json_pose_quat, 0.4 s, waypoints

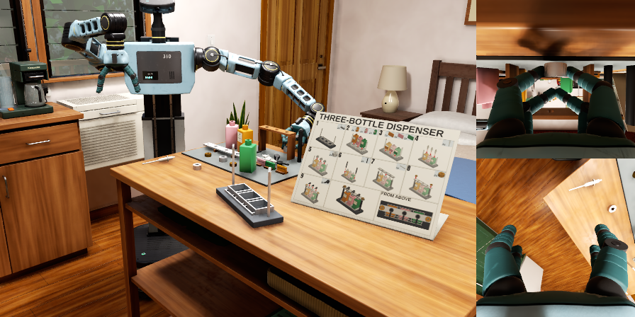R 555 -126 308, 0 0 -100, 0 100 0, 112, tips 19 -66 131, 19 66 131, -19 66 131, -19 -66 131. L 428 521 44, 49 -71 -50, 82 57 0, 25, tips 19 20 130, 19 -21 131, -19 -5 126, -19 5 126. Base. Camera 2141 81 548, -94 13 -31, 13 99 1
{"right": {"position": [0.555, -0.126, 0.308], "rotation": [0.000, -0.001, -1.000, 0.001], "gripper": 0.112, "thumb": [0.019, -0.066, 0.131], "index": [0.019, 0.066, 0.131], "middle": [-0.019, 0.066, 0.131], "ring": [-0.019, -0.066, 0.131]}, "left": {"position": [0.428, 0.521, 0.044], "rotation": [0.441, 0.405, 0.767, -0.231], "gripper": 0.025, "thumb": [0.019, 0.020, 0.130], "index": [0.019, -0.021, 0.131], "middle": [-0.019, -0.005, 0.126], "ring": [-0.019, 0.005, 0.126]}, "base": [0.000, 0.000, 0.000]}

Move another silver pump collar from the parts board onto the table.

{"right": {"rotation": [0.001, -0.001, -1.000, 0.001]}, "left": {"position": [0.410, 0.537, 0.057], "rotation": [0.441, 0.405, 0.767, -0.232], "gripper": 0.010, "thumb": [0.019, -0.001, 0.122], "index": [0.019, 0.012, 0.115], "middle": [-0.019, 0.010, 0.117], "ring": [-0.019, -0.011, 0.117]}}
